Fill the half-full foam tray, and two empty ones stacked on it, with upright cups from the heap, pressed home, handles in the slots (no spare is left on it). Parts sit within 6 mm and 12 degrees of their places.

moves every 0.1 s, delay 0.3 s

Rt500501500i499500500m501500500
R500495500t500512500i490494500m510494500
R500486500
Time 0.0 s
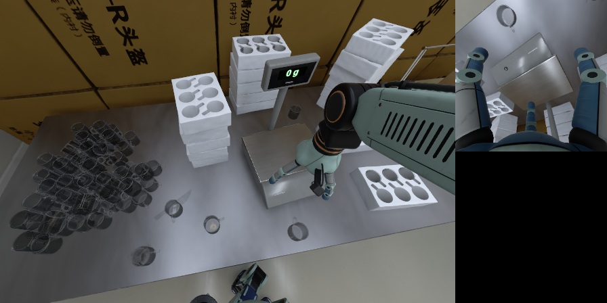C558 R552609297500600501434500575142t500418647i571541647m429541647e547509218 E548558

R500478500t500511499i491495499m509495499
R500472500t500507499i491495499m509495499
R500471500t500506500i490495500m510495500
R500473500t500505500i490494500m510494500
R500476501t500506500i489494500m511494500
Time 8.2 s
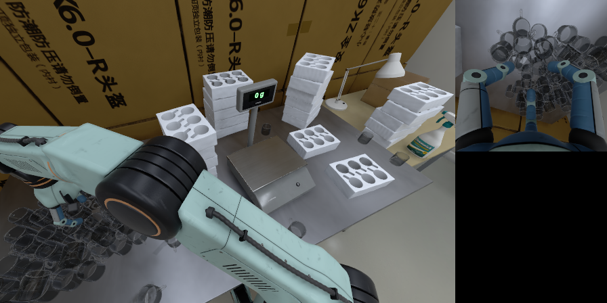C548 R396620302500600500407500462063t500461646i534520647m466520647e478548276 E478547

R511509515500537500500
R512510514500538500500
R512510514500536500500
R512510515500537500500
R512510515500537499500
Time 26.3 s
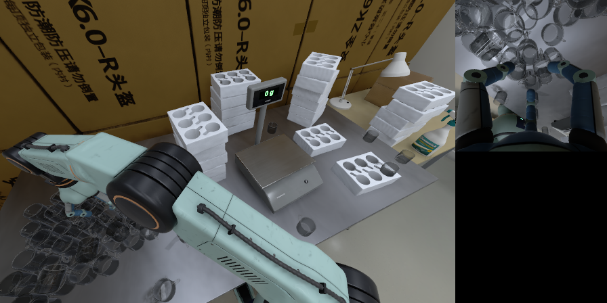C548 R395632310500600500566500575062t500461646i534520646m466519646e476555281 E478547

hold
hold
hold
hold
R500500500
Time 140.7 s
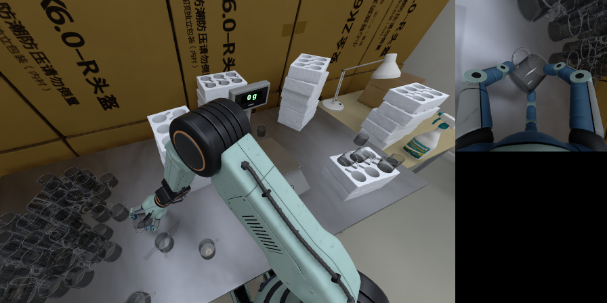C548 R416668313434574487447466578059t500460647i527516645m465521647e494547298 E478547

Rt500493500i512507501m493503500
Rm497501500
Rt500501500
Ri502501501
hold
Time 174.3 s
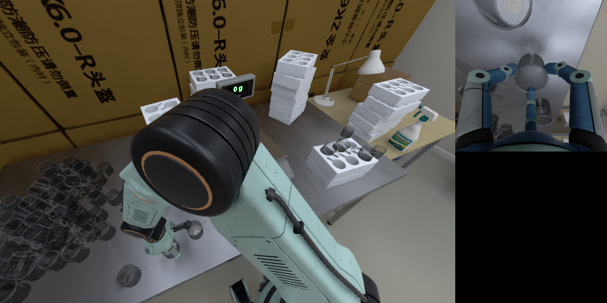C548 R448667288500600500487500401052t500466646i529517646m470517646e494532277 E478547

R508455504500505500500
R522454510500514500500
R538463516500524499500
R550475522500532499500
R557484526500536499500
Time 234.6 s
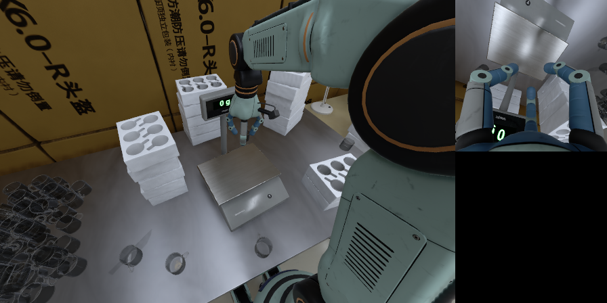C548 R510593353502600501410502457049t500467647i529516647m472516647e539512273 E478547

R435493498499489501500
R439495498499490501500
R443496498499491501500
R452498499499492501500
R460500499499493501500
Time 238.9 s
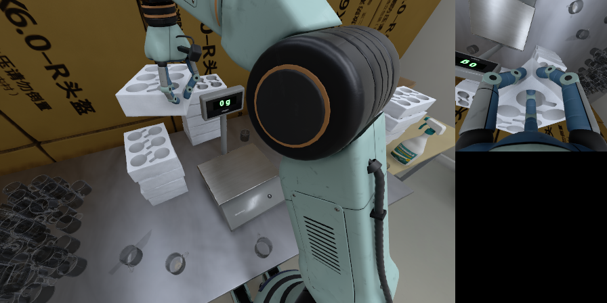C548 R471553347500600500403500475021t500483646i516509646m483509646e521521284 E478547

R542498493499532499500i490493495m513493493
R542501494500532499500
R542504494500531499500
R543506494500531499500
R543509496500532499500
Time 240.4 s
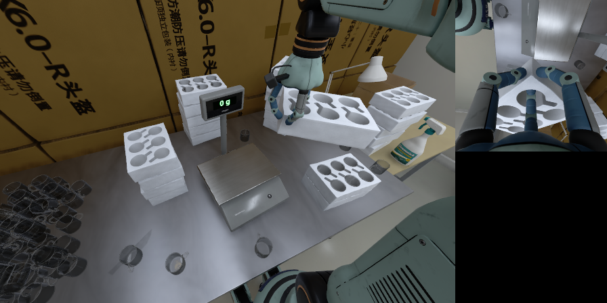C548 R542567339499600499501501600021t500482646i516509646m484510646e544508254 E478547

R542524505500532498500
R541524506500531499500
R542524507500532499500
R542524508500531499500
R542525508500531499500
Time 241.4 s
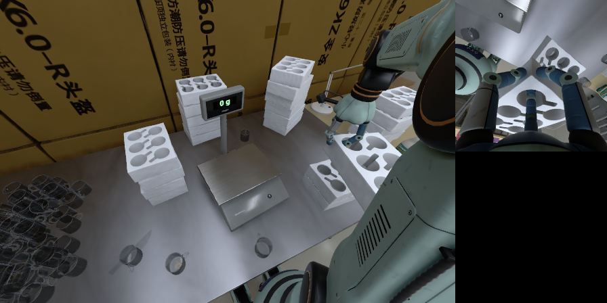C548 R588593346499600499594501534021t500482646i516509646m484510646e549511270 E478547

R541525513500532499500
R541526514500532499500
R541525515500531499500
R541525516500531499500
R539525516500530499500
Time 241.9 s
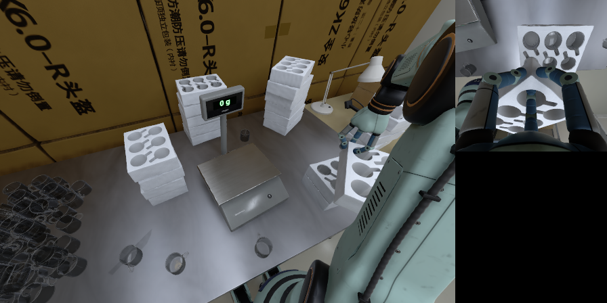C548 R611607352499600500597501474021t500482646i516509646m484510646e562517285 E478547

R535523516500527499500
R530520515500524499500
R524516512501519499500i489495495m513492493
R517512508501513499500
R509506505500507499500
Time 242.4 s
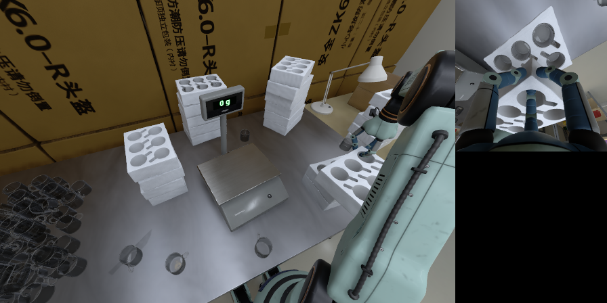C548 R632620361499600500568501427021t500482646i516509646m484510646e578529298 E478547

hold
Rt499506497i494496497m510495495
Rt499506497
R501500502
R505503510i493496497m510494495
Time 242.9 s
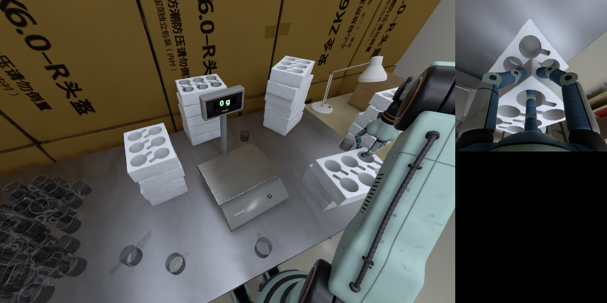C548 R638624364500600500554500416021t500483646i516510646m483509646e584535302 E478547

R509507520499498501500
R513510528498497503500
R515511532498497503500
R512514526499498502500t499507497i491496496m511493494
R507517517t499508497i490495496m512492494
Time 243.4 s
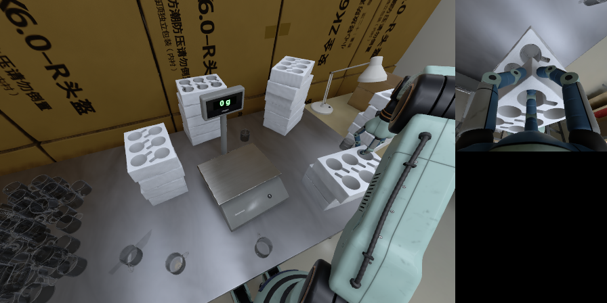C548 R641625370499600499556500417021t500482646i517509646m484510646e586539305 E478547

R503515508t499507497i491496496m511493494
R501512503t499506498i493496498m510494495
Rt499506498
R500502500t499506498
Ri493496497
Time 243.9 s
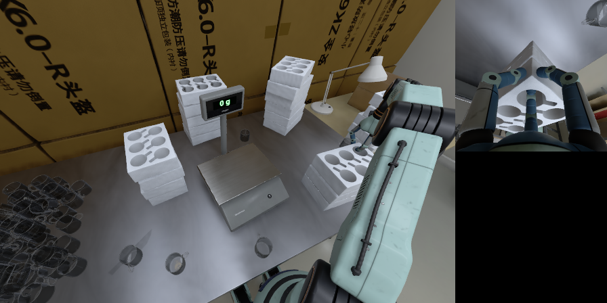C548 R645633380496600497558500418021t500482646i516509646m484510646e595556314 E478547

hold
Rt500505498i494497497m508495496
Rt500502499i498499499m503498499
Rt500499500i501501500m499501500
Rt500497500i503502500m497502500
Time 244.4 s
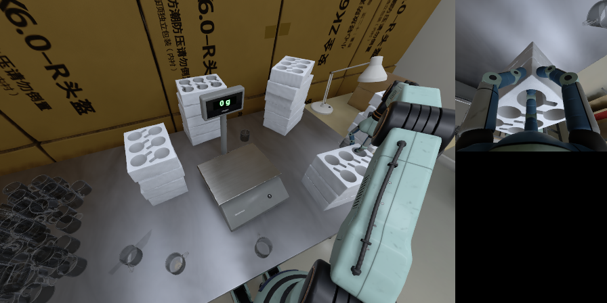C548 R645634380496600498558500418021t500482647i517509647m484510646e595557315 E478547

Rt500495500i505503500m496503500
Rt500483500i514508500m485508500
Rt500481500i516509500m485509500
Ri512507500m488507500
hold
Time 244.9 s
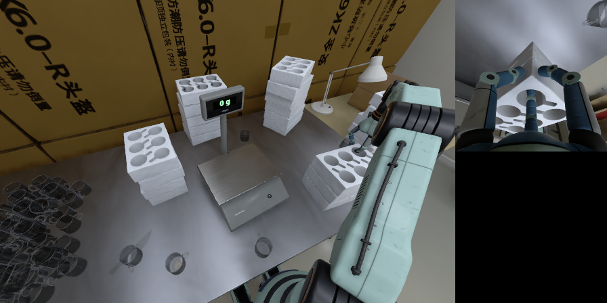C548 R645634380496600498558500418030t500478647i520511647m480512647e595557315 E478547

hold
hold
R500499500
hold
R500498500
R500497500
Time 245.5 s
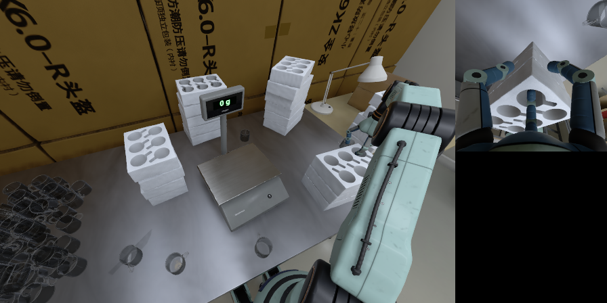C548 R645634380496600498558500418063t500460647i534519647m466520647e595557315 E478547

R500489500
R500481500
R500475500
R501472500
R501475500
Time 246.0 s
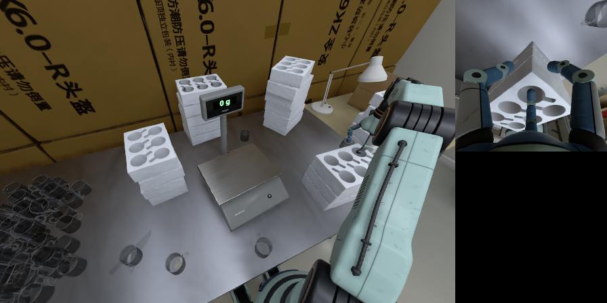C548 R645631380496600498558500418063t500460647i534519647m466520647e594556314 E478547

R500481500
R500490500
R500497500
hold
hold
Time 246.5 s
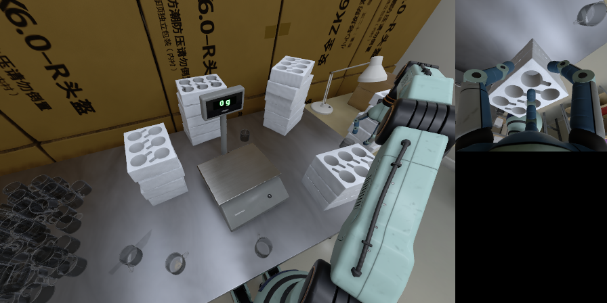C548 R645618380496600498558500419063t500460647i534519647m466520647e594554313 E478547

hold
B500503500
B500506500
B500510500
B500513500
B500516500
B500519501
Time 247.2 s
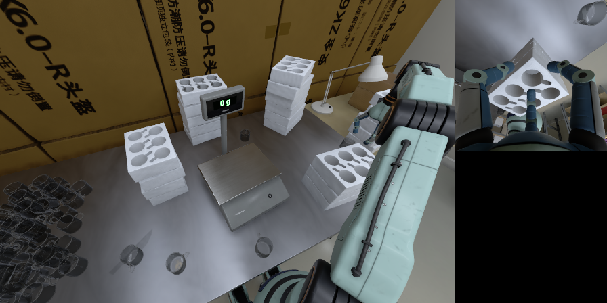C548 R645618380496600498558500418063t500460647i534519647m466520647e594555313 E478547

B499523501
B499525500
B500527500
B500530500
B499531501
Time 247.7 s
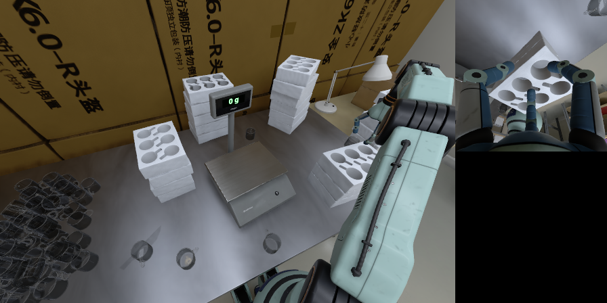C548 R645618380496600498558500418063t500460647i534519647m466520647e594555313 E478547

B499533501
B500535501
B500536500
B499537500
B499539500
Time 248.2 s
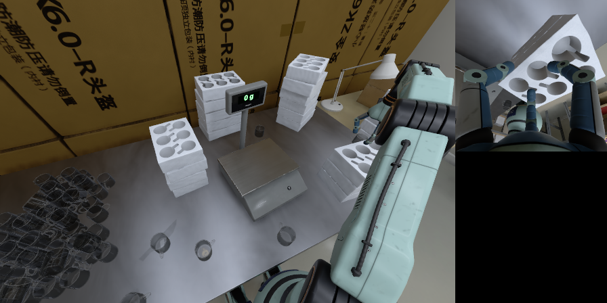C548 R645618380496600498558500418063t500460647i534519647m466520647e594555313 E478547

B500539501
B500539501
B499539501
B499539501
B499538500
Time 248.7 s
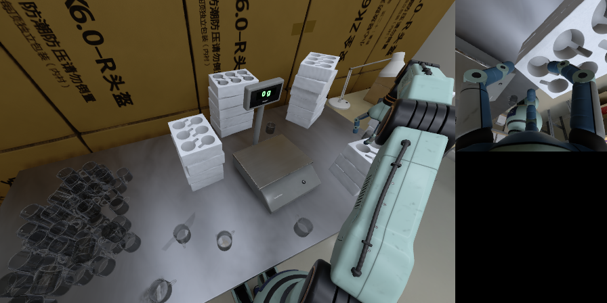C548 R645618380496600498558500418063t500460647i534519647m466520647e594555314 E478547

B500537500
B500536501
B500534501
B499532500
B499531500
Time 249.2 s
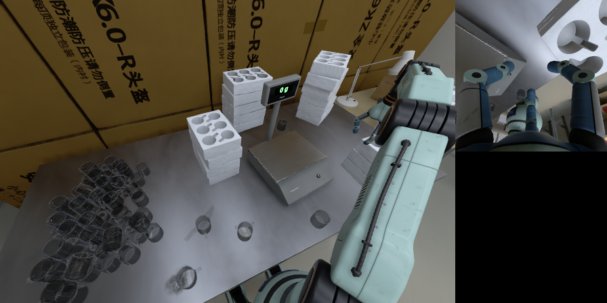C548 R645618380496600498558500418063t500460647i534519647m466520647e594555313 E478547

B500528501
B500526501
B500522500
B499520500
B499518500
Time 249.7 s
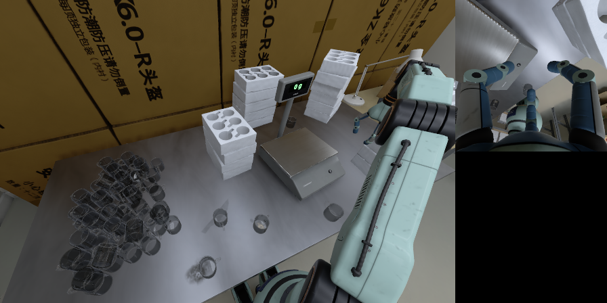C548 R645618380496600498558500418063t500460647i534519647m466520647e595555314 E478547

B500514500
B500511500
B500507500
B500504500
hold
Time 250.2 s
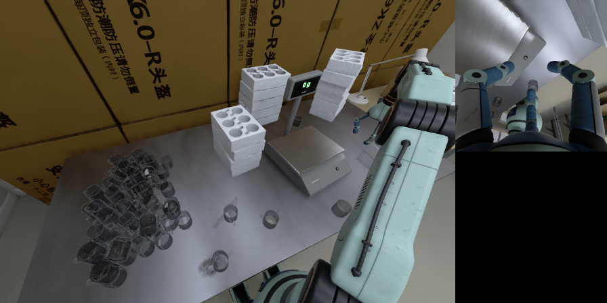C548 R646618380496600498558500418063t500460647i534519647m466520647e595555314 E478547

hold
hold
R489499498500491500500
R476497496500481500500
R463494494500472500500
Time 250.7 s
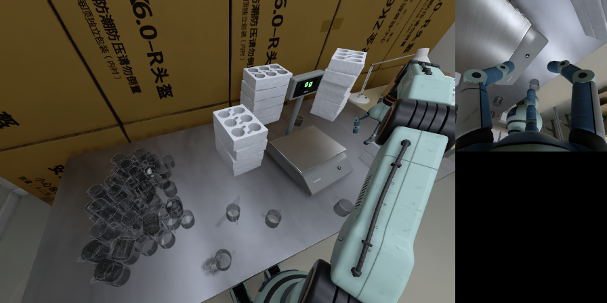C548 R645618380496600498558500418063t500460647i534519647m466520647e595555313 E478547

R456493493500467500500
R450493491500462500500
R446493490500458500500
R445492491500456501500
R446492491500457501500
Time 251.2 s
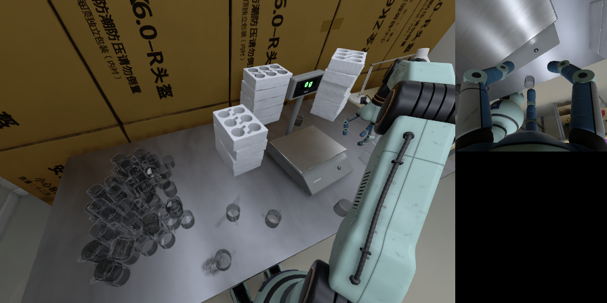C548 R631616378498600497584500446063t500460647i534519647m466520647e584542310 E478547

R446493491500458501500
R445493490500457501500
R445493491500457501500
R445493491500457501500
R446493491500458501500
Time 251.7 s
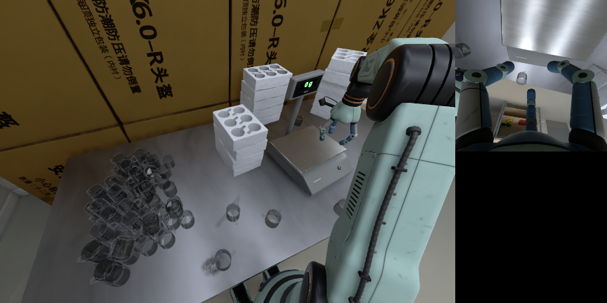C548 R602613372501600497597500524063t500460647i534519647m466520647e564526300 E478547

R445493490499457501500
R446493491499458501500
R445493491500457501500
R445493491500457501500
R447493491499458501500
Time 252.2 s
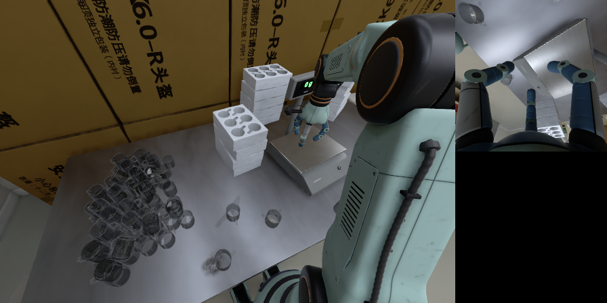C548 R572609367503600499549500587063t500460647i534519647m466520647e551518289 E478547

R447494491499458502500
R446494491499458502500
R445495491499457501500
R446497491499458501500
R447500491499458501500
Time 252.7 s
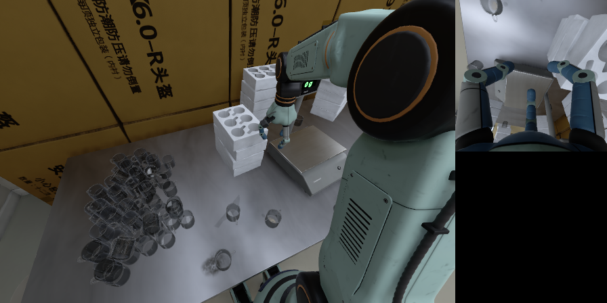C548 R542605362503600501470500595063t500460647i534519647m466520647e543514280 E478547

R446502491499457501500
R446505491499458501500
R445509491499457502500
R446512491500458502500
R446514491500458501500
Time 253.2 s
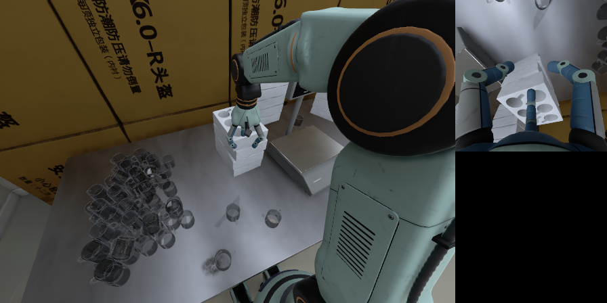C548 R512604357502600501410501544063t500460647i534519647m466520647e537514278 E478547

R446515491499458501500
R445517491499457501500
R446518491500457501500
R446518491500457501500
R446517490499458501500
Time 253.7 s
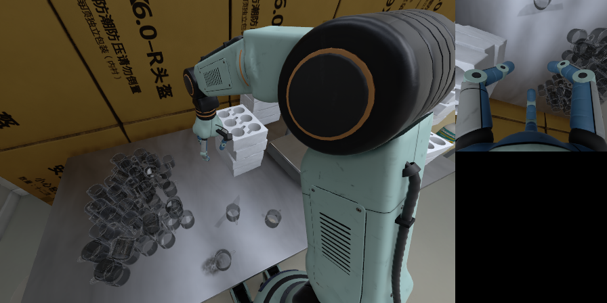C548 R482611352500600501407501464063t500460647i534519647m466520647e527519284 E478547

R446517491499458501500
R445518491500457501500
R445518491500457501500
R448517491500459500500
R451517492500461500500
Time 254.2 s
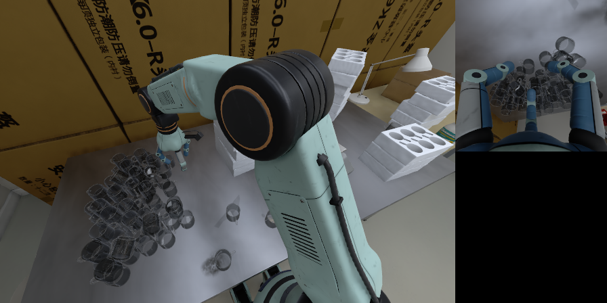C548 R452620346500600500462500408063t500460647i534519647m466520647e511528290 E478547

R457515493500466501500
R464512494500472501500
R471509496500477501500
R478507497500483501500
R488504498500491501500
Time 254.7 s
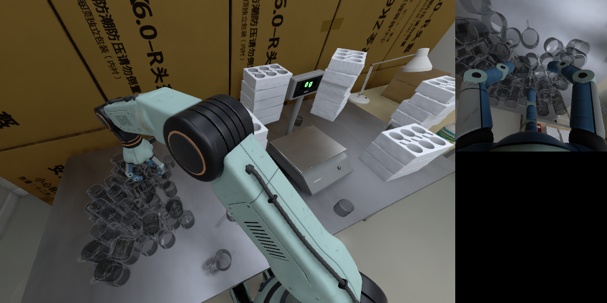C548 R425629341501600500535500406063t500460647i534519647m466520647e493544293 E478547

hold
R500500500
R500500501500500500500
hold
R500500500
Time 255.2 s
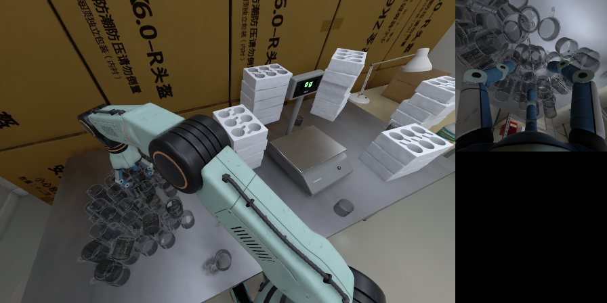C548 R415632340500600500559500419063t500460647i534519647m466520647e486552294 E478547

R501501500
R500509500500501500500
R500519500500502500500
R500527500500503500500
R500529500500504500500
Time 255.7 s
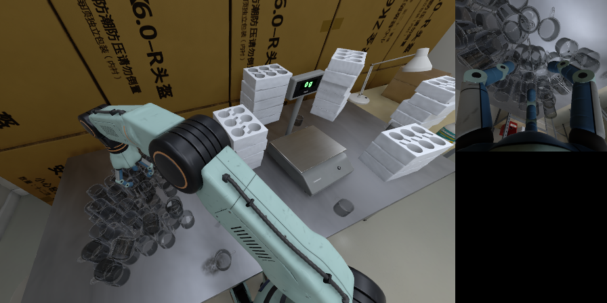C548 R415633340500600500559500419063t500460647i534519647m466520647e486552294 E478547

R500527500
R500523500
R500517500
R500511500
R500506500
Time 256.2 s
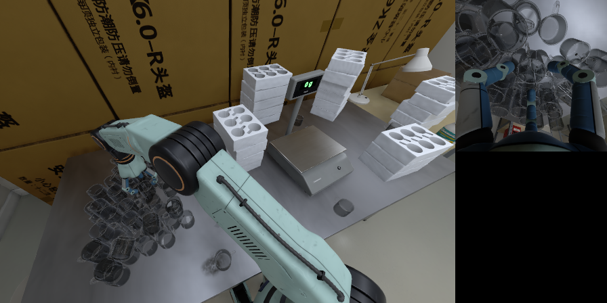C548 R415647340501600500555499416063t500460647i534519647m466520647e484556295 E478547

hold
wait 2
Rt500505500i495497500m505497500
hold
Rt500505500
Rt500505500i499500500m500499500
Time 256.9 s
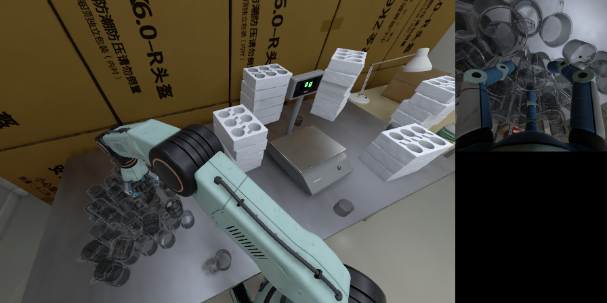C548 R415651340500600500555500416063t500460647i534519647m466520647e483559296 E478547

Rt500502500i497499499m503498499
Rt500505498i491495497m509495497
Rt500508497i487492495m514492495
Rt500510497i486492495m515492495
R500494500i487493496
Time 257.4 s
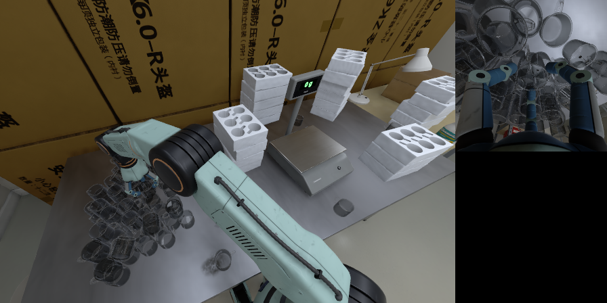C548 R415651340500600500555500416055t500466647i531518647m469518647e483559296 E478547

R500483500
R500471500
R501461500
R508456501500503500500
R521453502500507500500
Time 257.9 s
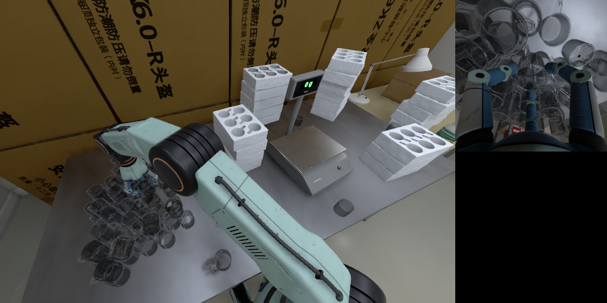C548 R415648340500600500555500416052t500466646i530517646m470517646e483557296 E478547

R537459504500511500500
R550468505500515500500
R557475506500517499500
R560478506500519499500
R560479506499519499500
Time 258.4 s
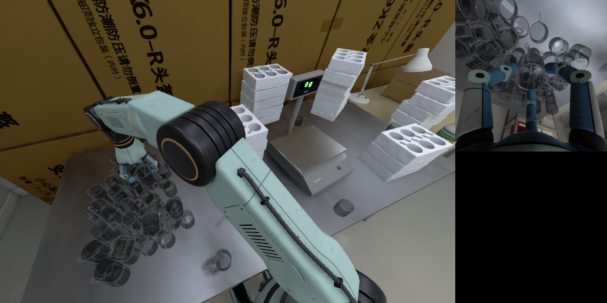C548 R424625341500600500546501411052t500466646i530517646m471518646e493543293 E478547

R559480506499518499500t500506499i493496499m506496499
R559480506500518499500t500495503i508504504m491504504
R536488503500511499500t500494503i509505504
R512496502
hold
